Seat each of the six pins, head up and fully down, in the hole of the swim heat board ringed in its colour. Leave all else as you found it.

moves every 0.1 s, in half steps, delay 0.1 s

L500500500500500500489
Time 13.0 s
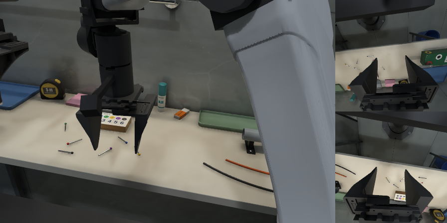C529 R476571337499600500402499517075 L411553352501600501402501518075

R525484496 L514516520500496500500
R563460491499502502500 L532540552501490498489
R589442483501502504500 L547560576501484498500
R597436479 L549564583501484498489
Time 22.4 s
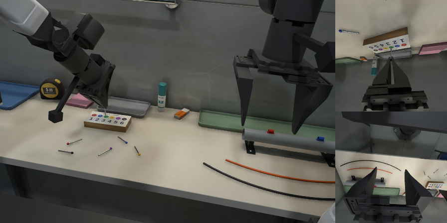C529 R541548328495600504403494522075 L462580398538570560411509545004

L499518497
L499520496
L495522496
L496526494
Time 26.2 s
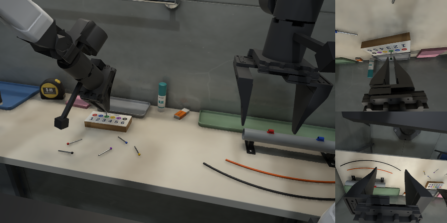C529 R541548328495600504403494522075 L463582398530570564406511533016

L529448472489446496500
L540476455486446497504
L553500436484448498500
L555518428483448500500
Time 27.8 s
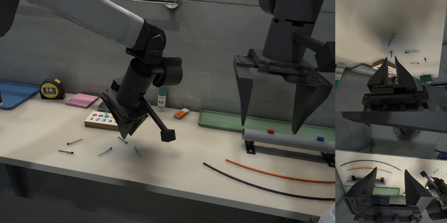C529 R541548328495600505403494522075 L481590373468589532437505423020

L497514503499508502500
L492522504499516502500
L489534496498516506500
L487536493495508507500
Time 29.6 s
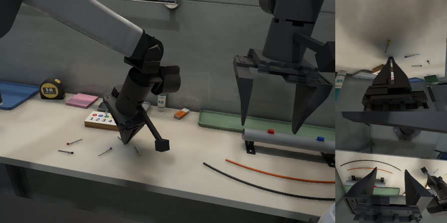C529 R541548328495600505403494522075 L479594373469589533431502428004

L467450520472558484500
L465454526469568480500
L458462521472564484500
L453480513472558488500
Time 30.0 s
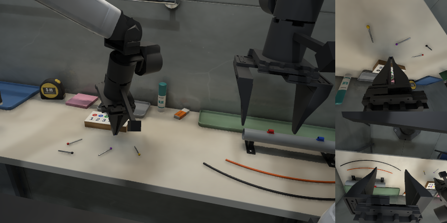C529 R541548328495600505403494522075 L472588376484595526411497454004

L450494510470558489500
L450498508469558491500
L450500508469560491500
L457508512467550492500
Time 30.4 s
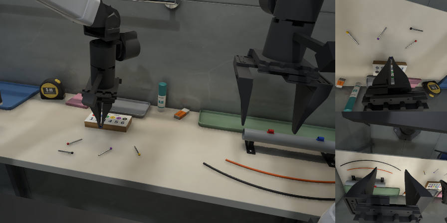C529 R541548328495600505403494522075 L462585378498600509400499493004

L466514513468538495500
L478514513473520499500
L485510512480508501500
L493508508489502502500
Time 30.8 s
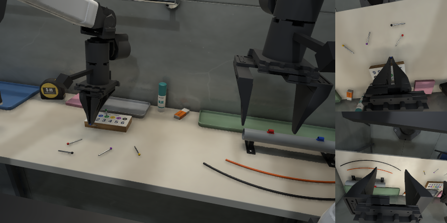C529 R541548328495600505403494522075 L456586381503599490402505520004

hold
hold
hold
L501508504498500499509
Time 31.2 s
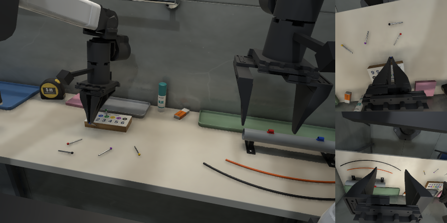C529 R541548328495600505403494522075 L455587382502599486402505521004

L502510507501500498500
L502510507501500498509
L499512504
L497508503497500503509
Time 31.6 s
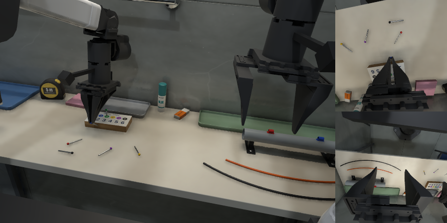C529 R541548328495600505403494522075 L456587383503599487402505521005

L496504505499500504500
L499496510513500498500
L503488514532500492500
L503478514546498489500
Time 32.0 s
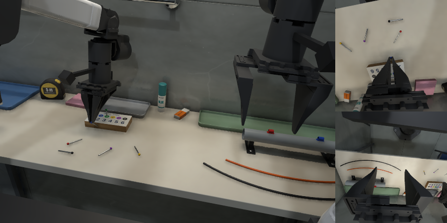C529 R541548328495600505403494522075 L456587384502599489402504521005

L508468518554498485500
L510468519556498486500
L507474515553498487509
L503482510552498487500
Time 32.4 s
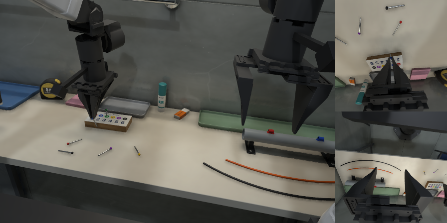C529 R541548328495600505403494522075 L456584387509597522402504521005

L502488507551498488500
L502488507551500488500
L503484510551500488500
L501482509544500490500
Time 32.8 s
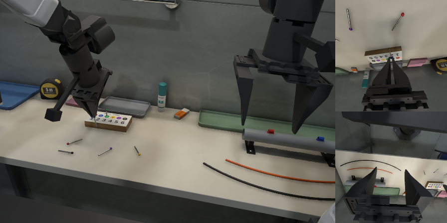C529 R541548328495600505403494522075 L457583388516584553403504522005

L504482508533500491500
L502486505519500494500
L501488503510500497500
hold
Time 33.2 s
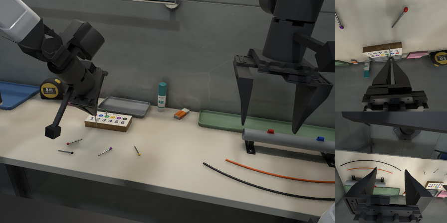C529 R541548328495600505403494522075 L457582390519570569403504523005

hold
R498494499502498501500 L507472498504510501490
L511456500504518506500
L507462509501520509500
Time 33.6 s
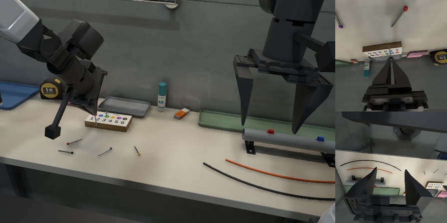C529 R540548328495600505403494522075 L457580389520569569403504525004

L505478527500520513500
L506488543500520511500
L505498553501518509500
L503508546502512507500
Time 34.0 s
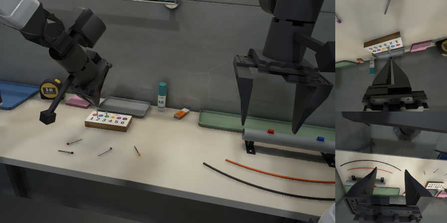C529 R540548328495600505403494522075 L458576393525571567407497537004

L502514530501508504500
L501516515
L499514508499502502500
L502508507
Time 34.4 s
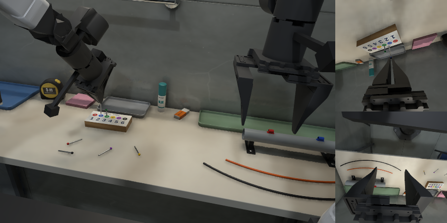C529 R540548328495600505403494522075 L458577399526571565410494543004

hold
hold
L501502509503504503500
L500504506502506505500
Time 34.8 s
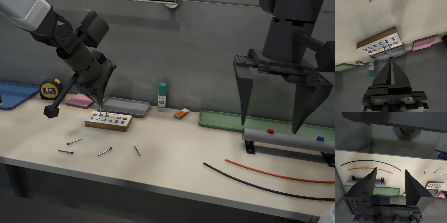C529 R540548328495600505403494522075 L458578399526571565410493543004

L495512502501504504500
L493522495499502504500
L496524494
L493522495497500503500
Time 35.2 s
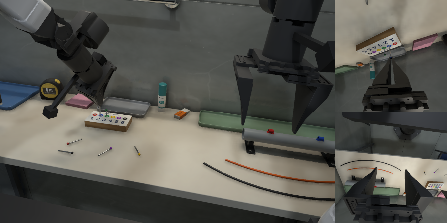C529 R540548328495600505403494522075 L458579399526571565411491545004

L491526495
L494530494
L494532494
L490536492
hold
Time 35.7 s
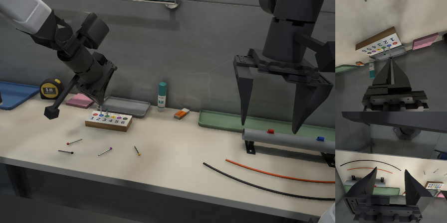C529 R540548328495600505403494522075 L458579400527570566411491545004

hold
hold
L493522491
L493522491494500504508
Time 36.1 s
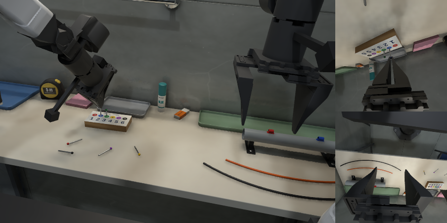C529 R540548328495600505403494522075 L458581400526571566411491545004

L492524493497500503500
L492526493
L492532493497500503508
L489534494495500502510
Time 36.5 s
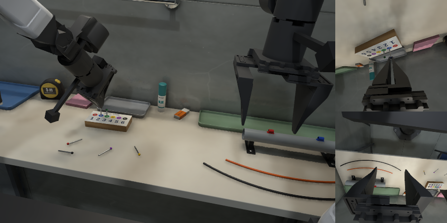C529 R540548328495600505403494522075 L458581400527570566411491545005

L492530493495500502508
L496518494
L498512495
hold
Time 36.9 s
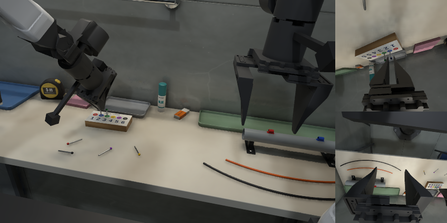C529 R540548328495600505403494522075 L458583400527570566411491545013

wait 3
L498484495496508501500
L494462487493516502503
L481468464489520502500
L470484442486522503503
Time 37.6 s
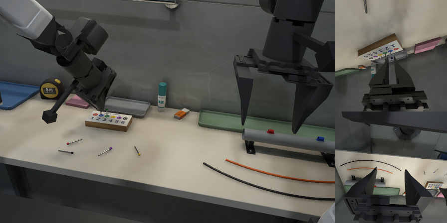C529 R540548328495600505403494522075 L457582398529573562414492550016

L462500429489522502500
L460512422489520502500
L456524416486520503500
L457532417485522505500
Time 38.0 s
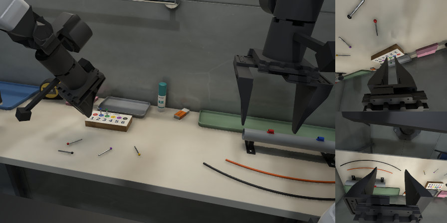C529 R540548328495600505403494522075 L451582385536578551422495562019

L465534430485520505500
L476530449486518503503
L483528464489514502500
L487526472490510505500
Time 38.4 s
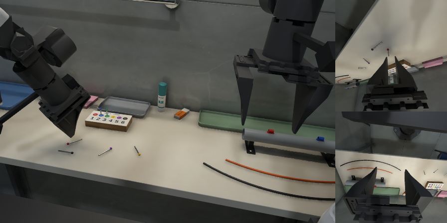C529 R540548328495600505403494522075 L445588372539584538431500572022

L492520482492506504500
hold
L494512492
hold
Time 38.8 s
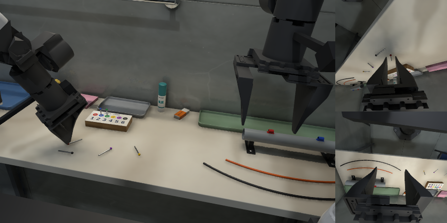C529 R540548328495600505403494522075 L444591370540586533434502575022

hold
L501514496499500502500
L506518500500498500500
L504520501501498498500
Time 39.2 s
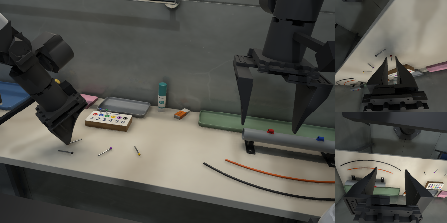C529 R540548328495600505403494522075 L444591370539586533434501575022

L501520498
L499518496
L499516496
hold
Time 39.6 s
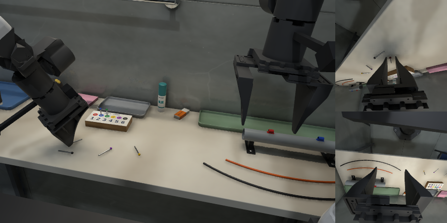C529 R540548328495600505403494522075 L445593371540585535433501574022

hold
L501508498500500500478
L501502503
L499502504
hold
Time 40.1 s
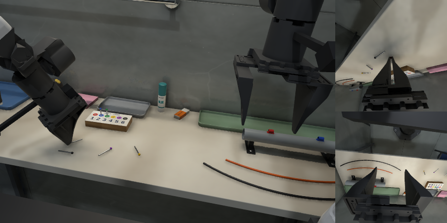C529 R540548328495600505403494522075 L445593370540585535433501574004

L501502503
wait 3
L509484512497494503500
L516468521488488509500
L523464530471470517500
L527474531453456524500
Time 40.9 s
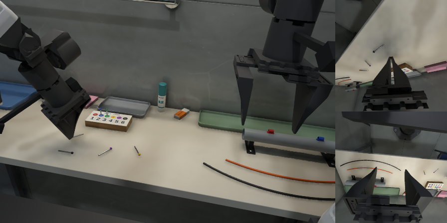C529 R540548328495600505403494522075 L447589373535588532429503570004

L525486530448448528500
L522496527448450528500
L522502521450454527500
L522506516453460524500
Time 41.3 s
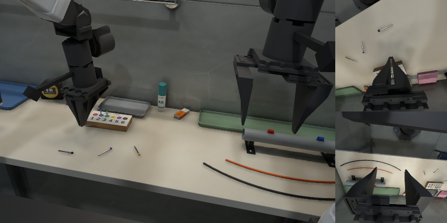C529 R540548328495600505403494522075 L452586380513599508409509540004

L515506512463468521500
L507506509474476514500
L501504504484486509500
L499506502
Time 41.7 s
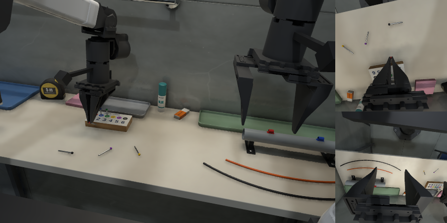C529 R540548328495600505403494522075 L455586382502599488402505521004

hold
hold
L497510497489498502509
L497516497484500503500
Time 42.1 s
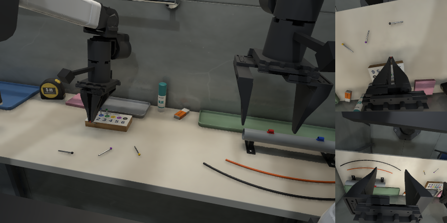C529 R540548328495600505403494522075 L455586382501599487402504520005

L497524503489500502509
L496522511497500503500
L495508513499500504509
L496494511501500503500
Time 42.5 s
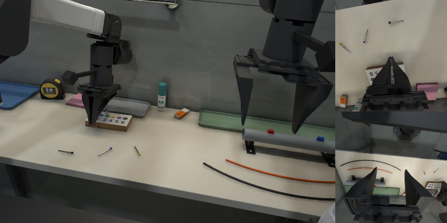C529 R540548328495600505403494522075 L455589384500598482402504520005

L500484511520500497500
L507478511544500490500
L507462517559498485500
L514452526564498482509
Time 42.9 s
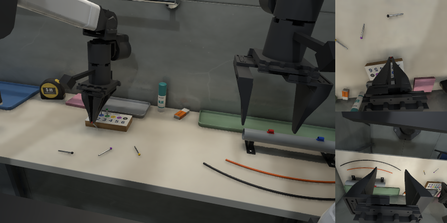C529 R540548328495600505403494522075 L455588384502600498402502520005

L513460524559498485500
L508474513553500487500
L502488505551500488500
L499492504548500490500
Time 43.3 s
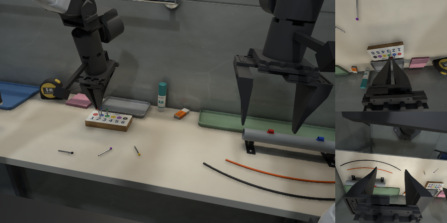C529 R540548328495600505403494522075 L458581389512592537402504521005

L500488506548500490500
L502484507549500488500
L501484504542500490500
L498490499530500494500
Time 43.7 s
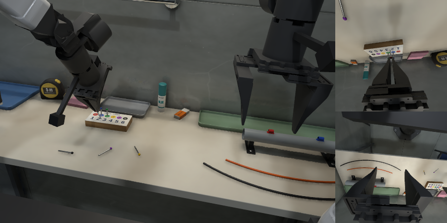C529 R540548328495600505403494522075 L458580391518575564403505522005

L498492499518500496500
L500492500
L500492500504500499500
L500492500
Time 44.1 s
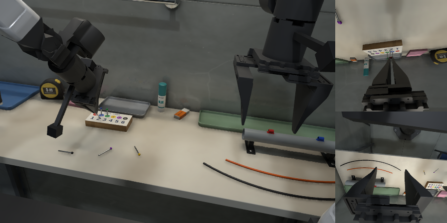C529 R540548328495600505403494522075 L457580391519568571403505522005

L501492498
L498492489502502501500
L494492476501502503500
L495490473502500501500
L496492475503500499500
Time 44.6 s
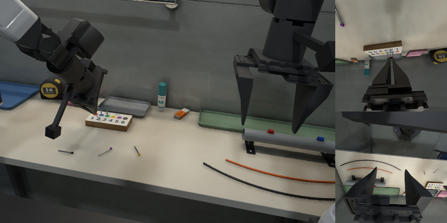C529 R540548328495600505403494522075 L457580389519568570403504523005

L497508480501500498500
L497524486500500500500
L503516503
L510506520503500499500
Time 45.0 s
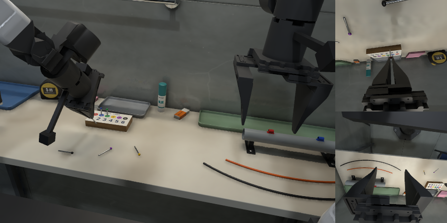C529 R540548328495600505403494522075 L456582385519569570403504523005

L510502525500500500500
L506498524
L502494524497500501500
L502492524
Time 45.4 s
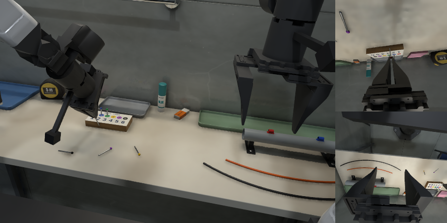C529 R540548328495600505403494522075 L457582388520568570403504523005

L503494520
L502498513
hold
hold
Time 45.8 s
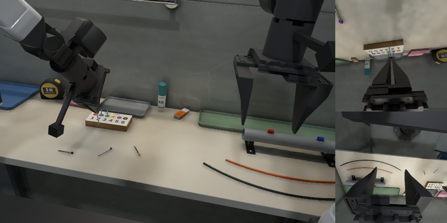C529 R540548328495600505403494522075 L458580391519569570403504523005

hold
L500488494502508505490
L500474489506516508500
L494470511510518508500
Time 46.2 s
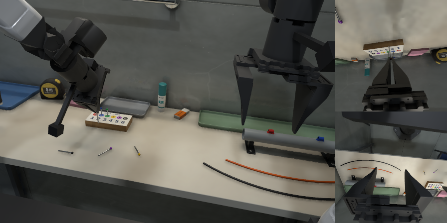C529 R540548328495600505403494522075 L458580391520569570403503524005

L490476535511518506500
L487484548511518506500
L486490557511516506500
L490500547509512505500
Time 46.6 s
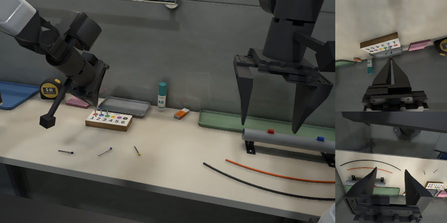C529 R540548328495600505403494522075 L456576395524566571407496536004

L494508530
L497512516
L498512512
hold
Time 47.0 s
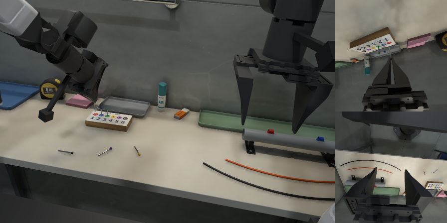C529 R540548328495600505403494522075 L454577401526564572409492540004

hold
hold
L496510501499502504500
L491518497498504506500
L493520495
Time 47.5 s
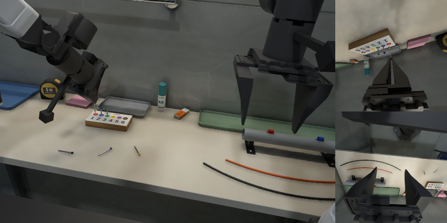C529 R540548328495600505403494522075 L453578401526564572409492540004

L495520496
L495520496
hold
L495516496
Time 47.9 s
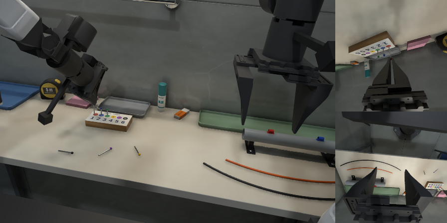C529 R540548328495600505403494522075 L453580401526565572409491541004

L495518496
L498520495
L496524494
L493528495497500503500
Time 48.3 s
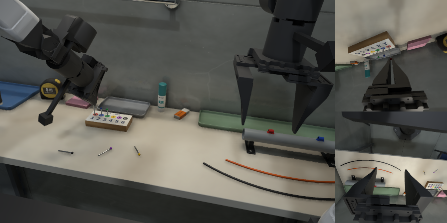C529 R540548328495600505403494522075 L453580401527564572409491541004

L496530492
hold
L492522493
hold
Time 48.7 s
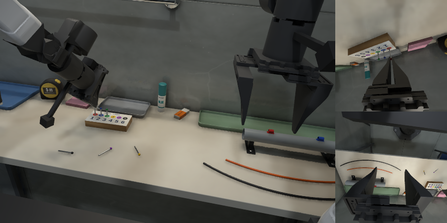C529 R540548328495600505403494522075 L454581401527564572409491541004

hold
hold
L494520494497500503508
L492522493
L491524495497500501508
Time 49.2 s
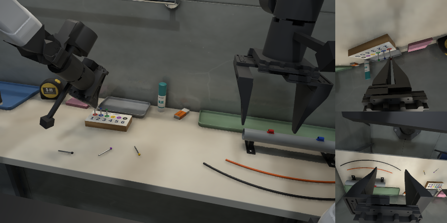C529 R540548328495600505403494522075 L453582401526564572409491541005

L491524495499500502510
L492518497499500502508
L496510499
hold
